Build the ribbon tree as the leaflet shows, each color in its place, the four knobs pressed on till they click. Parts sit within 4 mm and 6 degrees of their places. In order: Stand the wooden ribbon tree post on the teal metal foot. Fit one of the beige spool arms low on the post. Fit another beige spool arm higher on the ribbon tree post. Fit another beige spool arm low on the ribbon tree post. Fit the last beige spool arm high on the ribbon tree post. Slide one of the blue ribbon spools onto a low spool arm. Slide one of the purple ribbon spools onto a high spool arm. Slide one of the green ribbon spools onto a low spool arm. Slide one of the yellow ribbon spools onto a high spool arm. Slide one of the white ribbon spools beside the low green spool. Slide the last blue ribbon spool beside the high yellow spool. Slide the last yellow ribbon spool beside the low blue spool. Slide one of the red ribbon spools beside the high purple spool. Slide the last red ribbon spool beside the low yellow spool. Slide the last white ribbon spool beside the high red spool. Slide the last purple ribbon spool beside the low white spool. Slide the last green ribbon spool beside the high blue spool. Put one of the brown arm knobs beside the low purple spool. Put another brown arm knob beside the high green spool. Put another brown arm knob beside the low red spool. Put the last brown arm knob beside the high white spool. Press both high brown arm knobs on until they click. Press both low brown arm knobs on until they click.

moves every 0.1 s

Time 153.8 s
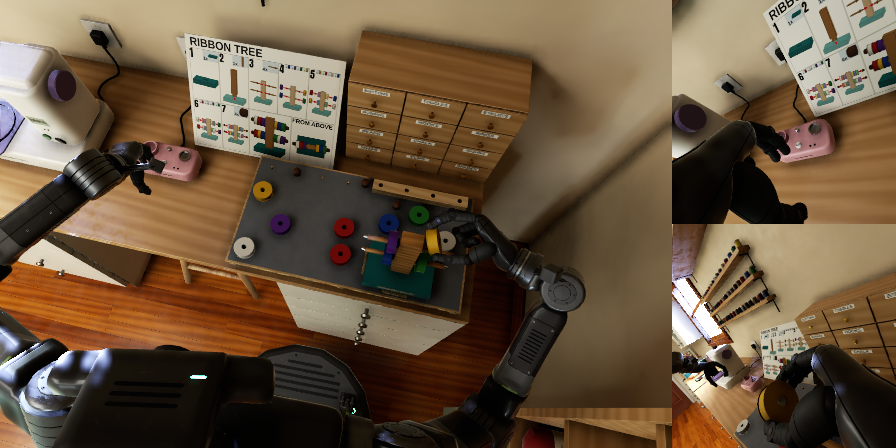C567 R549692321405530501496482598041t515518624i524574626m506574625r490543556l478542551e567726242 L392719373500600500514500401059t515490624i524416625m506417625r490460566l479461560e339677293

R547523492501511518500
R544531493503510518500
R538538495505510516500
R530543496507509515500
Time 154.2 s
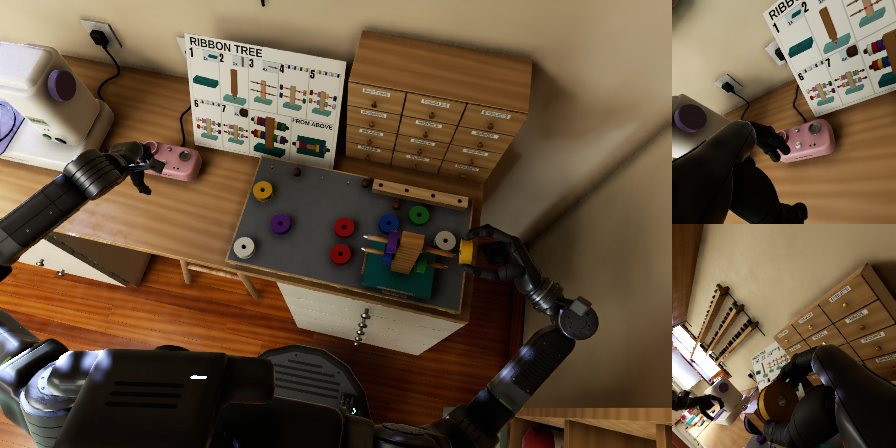C567 R565703319402507516514479597041t515518624i524574626m506574625r490543556l478542551e560731237 L392719373500600500514500401059t515490624i524416625m506417625r490460566l479461560e339677293

R518539498507508512500
R506530500506505508500
R499518502504503504500
hold
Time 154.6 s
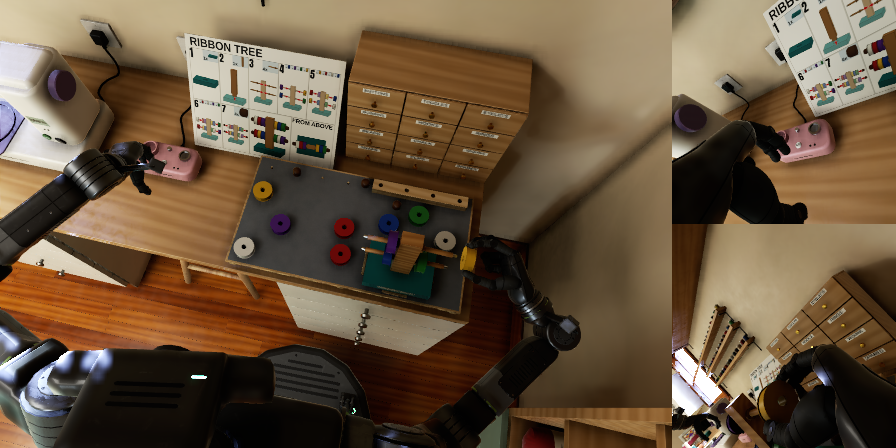C567 R568713320403496522523473594041t515518624i524574626m506574625r490543556l478542551e552735237 L392719373500600500514500401059t515490624i524416625m506417625r490460566l479461560e339677293

hold
hold
R500499500500500500500
R498499500
R496499501501500501500
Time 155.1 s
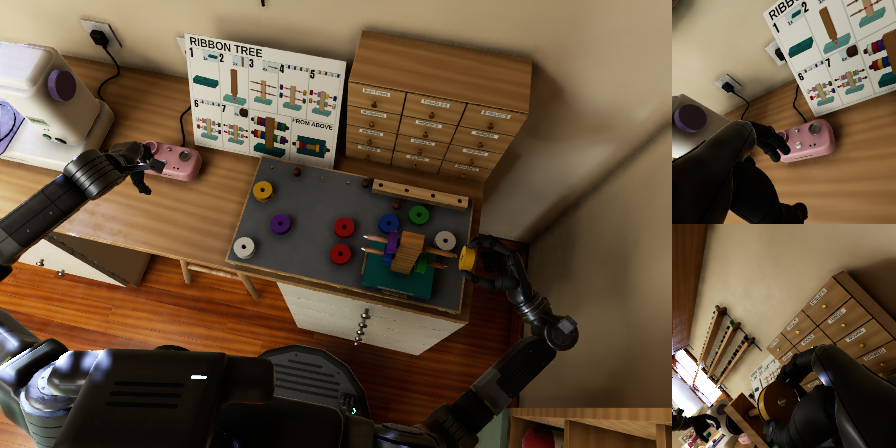C567 R567713320403495523523473594041t515518624i524574626m506574625r490543556l478542551e552736237 L392719373500600500514500401059t515490624i524416625m506417625r490460566l479461560e339677293

R495499502
R495499502
R494499502500500501500
R494500501
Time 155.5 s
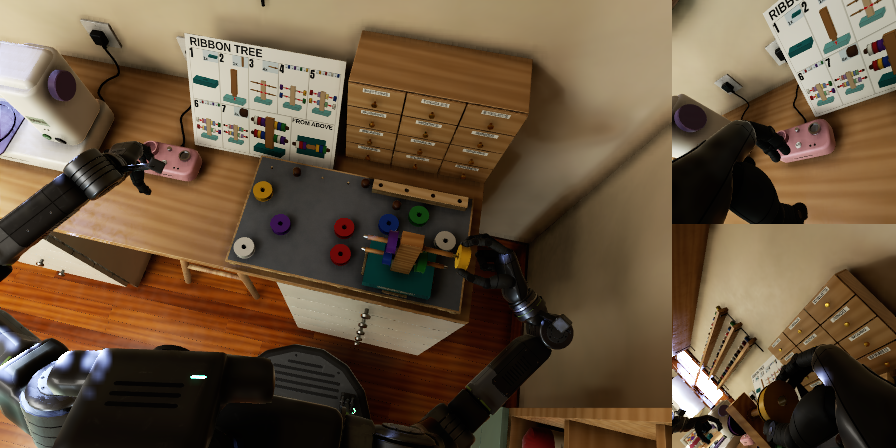C567 R565713321403494522523473593041t515518624i524574626m506574625r490543556l478542551e550736237 L392719373500600500514500401059t515490624i524416625m506417625r490460566l479461560e339677293

R494499501
R495499501
hold
hold
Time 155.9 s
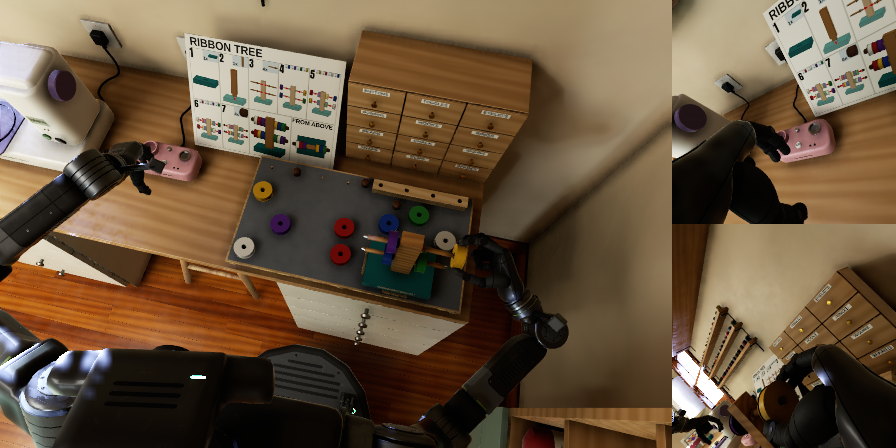C567 R563713321403494523523473593041t515518624i524574626m506574625r490543556l478542551e549737237 L392719373500600500514500401059t515490624i524416625m506417625r490460566l479461560e339677293

hold
R493499502
R485499504
R479499505500500499500
R478499505
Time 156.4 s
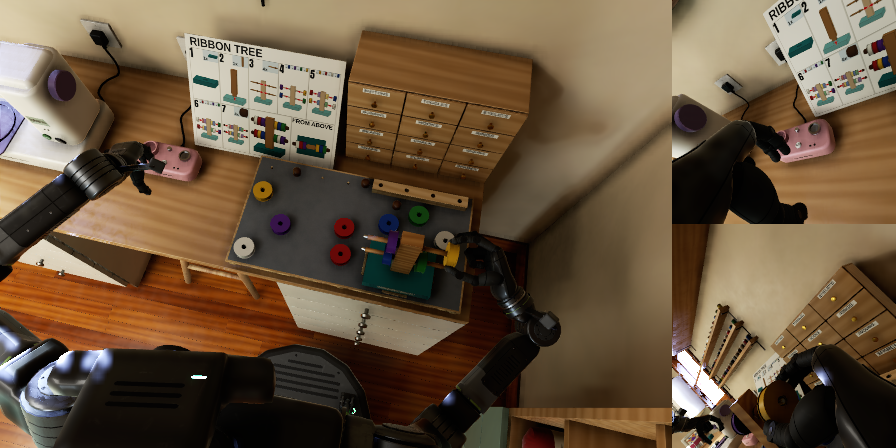C567 R559713322403494523523473593041t515518624i524574626m506574625r490543556l478542551e546738237 L392719373500600500514500401059t515490624i524416625m506417625r490460566l479461560e340677293

R479499505
R479499505
R482499505m500485496
R484499504
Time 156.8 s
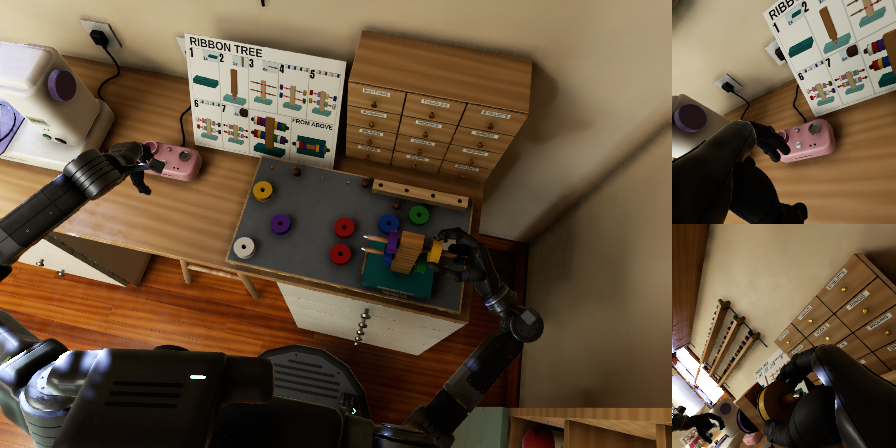C567 R551712324403495523523473593041t515518624i524574626m506574625r490543556l478542551e541740236 L392719373500600500514500401059t515490624i524416625m506417625r490460566l479461560e339677293

R491499503500500499500
R496499501
hold
hold
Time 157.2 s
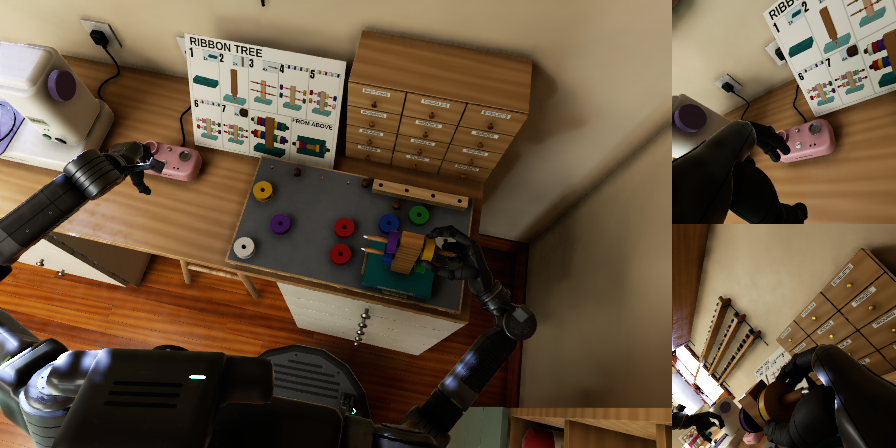C567 R548712325403496523523472593041t515518624i524574626m506574626r490543556l478542551e539740236 L392719373500600500514500401059t515490624i524416625m506417625r490460566l479461560e339677293

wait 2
Rt500515497i499492498m500492498
Rt500499500i500499500m500499500
Ri500501500m500501500
Rt500499500i500502500m500502500
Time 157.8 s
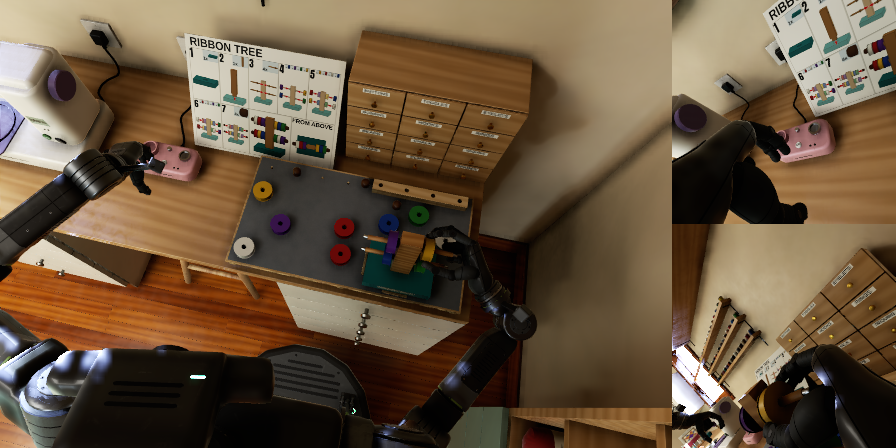C567 R548712325403496523523472593045t515515624i524575626m506575626r490543556l478542551e539740236 L392719373500600500514500401059t515490624i524416625m506417625r490460566l479461560e339677293

Rt500499500i500503500m500503500
Rt500498500i500503500m500503500
Rt500494500i500508500m500507500r500498504l500499503
Rt500495500
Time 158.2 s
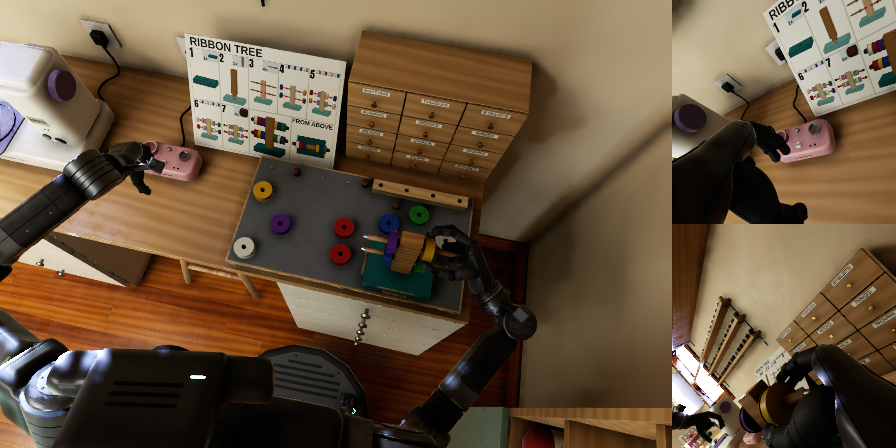C567 R548712325403496523523472593051t515513624i524579626m506579626r490543556l478541551e539740236 L392719373500600500514500401059t515490624i524416625m506417625r490460566l479461560e339677293

Rt500497500i500504500r500498507l501498506
Rm500501499r500500504l500499503
R507500498r500500504
R519500495t500501500r500500502l500500502
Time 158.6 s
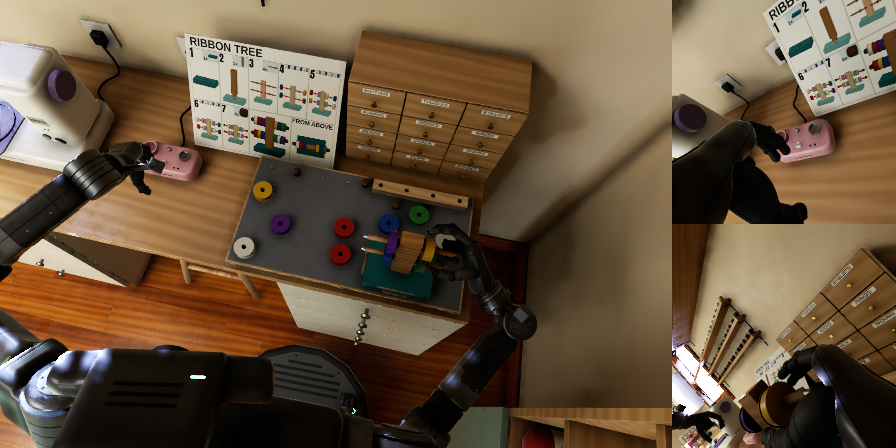C567 R549712325403496522523472593059t515509624i524583626m506583625r490541563l478540556e540740236 L392719373500600500514500401059t515490624i524416625m506417625r490460566l479461560e339677293

R532500492r500500502
R541500491r500500502
R542499491500499499500l501500502
R538500494501498497500r500499501
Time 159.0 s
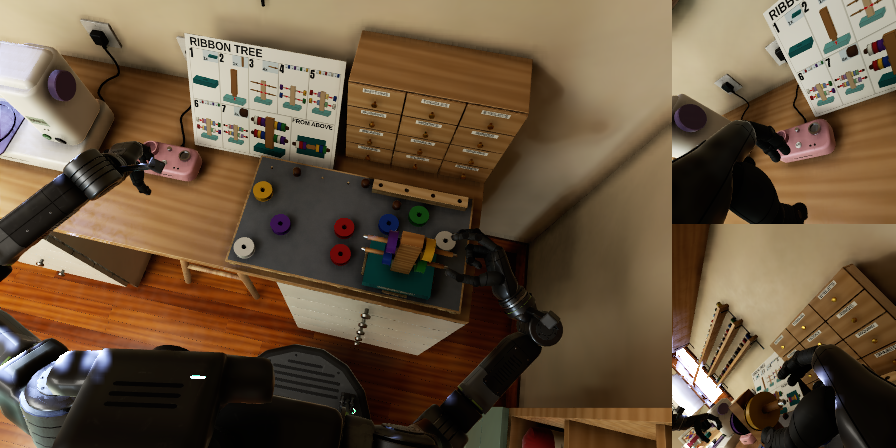C567 R562712321403496522522472593058t515510624i524583626m506583625r490541565l478539558e549737237 L392719373500600500514500401059t515490624i524416625m506417625r490460566l479461560e339677293

R530501500503495492500r500499501
R521504508504493487500
R512505514505492483500
R506508518505492481500
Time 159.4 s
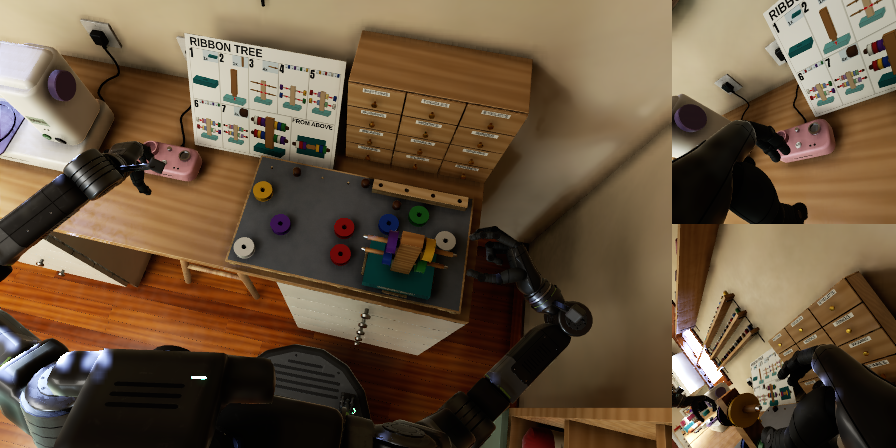C567 R571714323402509515511466593058t515510624i524583626m506583625r490540566l479539559e560730243 L392719373500600500514500401059t515490624i524416625m506417625r490460566l479461560e339677293

R503509519505492480500
R501509518504492480500
R499510517504493480500
R499510516504494480500
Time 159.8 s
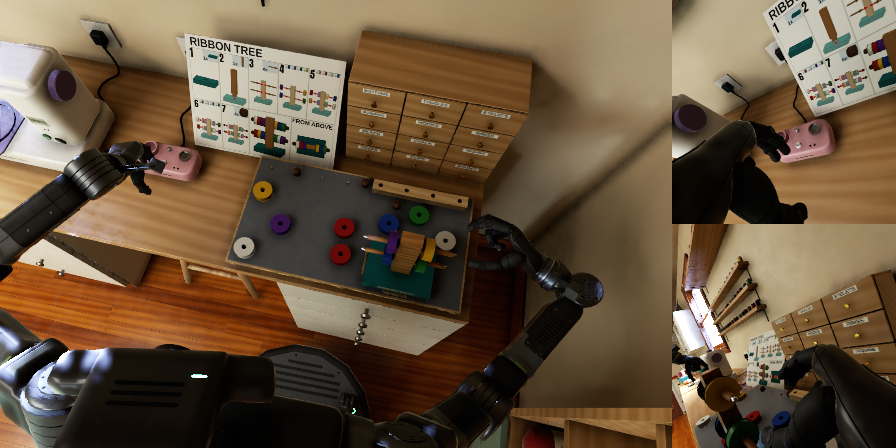C567 R572719330406534506491460591058t515510624i524583626m506583625r490540566l479539559e567723252 L392719373500600500514500401059t515490624i524416625m506417625r490460566l479461560e339677293

R497510515504495480500
R497510515503495480500
R496511514503495479500
R495511513502495479500
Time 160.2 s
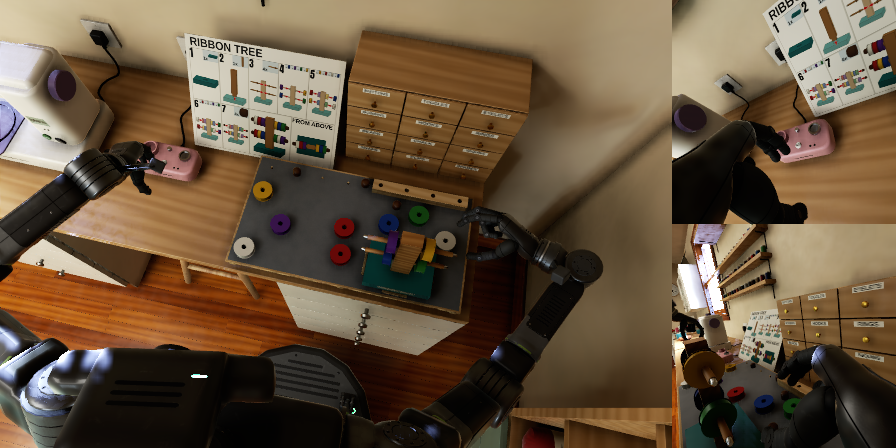C567 R571725336418557501473461588058t515510624i524583626m506583625r490540566l479539559e571719257 L392719373500600500514500401059t515490624i524416625m506417625r490460566l479461560e339677293

R495511512502495479500
R494511511502495480500
R494511510502495479500
R494512509502495479500
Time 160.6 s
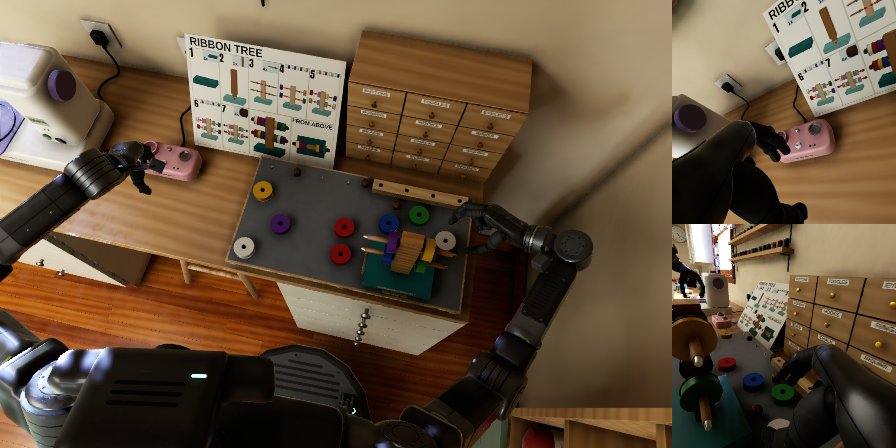C567 R570730340437578497457468585058t515510624i524583626m506583625r490540566l479539559e572716260 L392719373500600500514500401059t515490624i524416625m506417625r490460566l479461560e340677293

R494513508502495479500
R494513508501495480500
R493514507501495480500
R494515506501496479500
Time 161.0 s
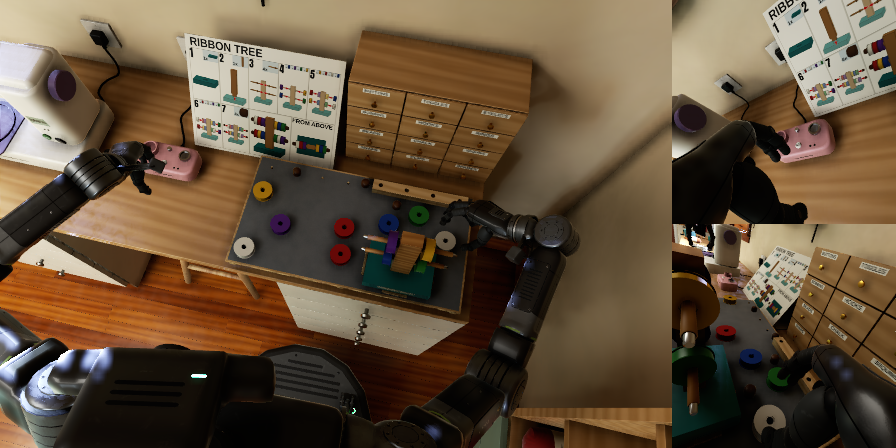C567 R568736343460592495445481581058t515510624i524583626m506583625r490540566l479539559e572715261 L392719373500600500514500401059t515490624i524416625m506417625r490460566l479461560e340677293

R494516504501496480500
R495516503500496481500
R496515502500496484500
R497512501500497487500
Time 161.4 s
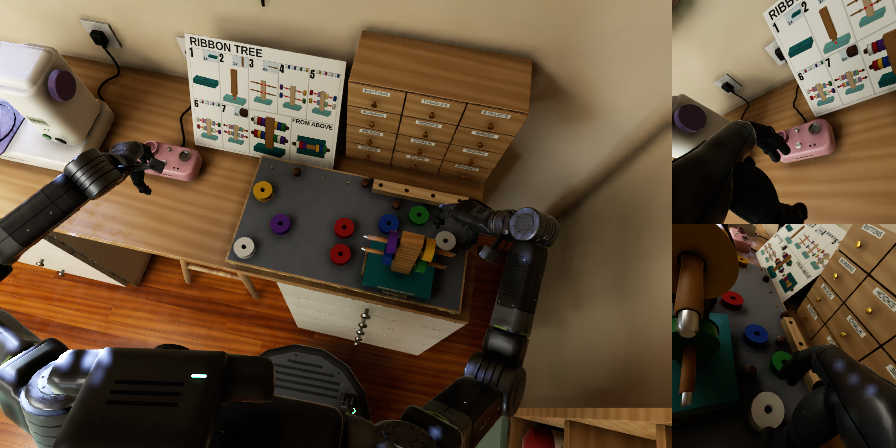C567 R567743345485599494437496578058t515510624i524583626m506583625r490540566l479539559e572716260 L392719373500600500514500401059t515490624i524416625m506417625r490460566l479461560e340677293

R498508500500498492500
R499503499
hold
hold
